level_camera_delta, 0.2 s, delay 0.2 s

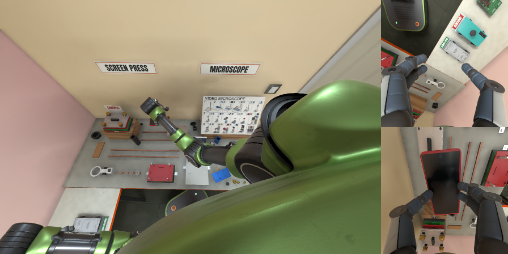R -217 734 508, 0 100 0, 12 0 -99, 47, tips 0 -32 145, 12 33 147, -12 33 147. L -540 692 -121, 1 100 0, -89 0 -46, 67, tips 0 43 145, 12 -41 147, -12 -42 146. Base. Camera 1021, 0 85 52, 100 0 0

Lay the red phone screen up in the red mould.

R507488490500507500485t500510498i500492498m500492498 L502499500500500500501t500500500i500500500m500500500
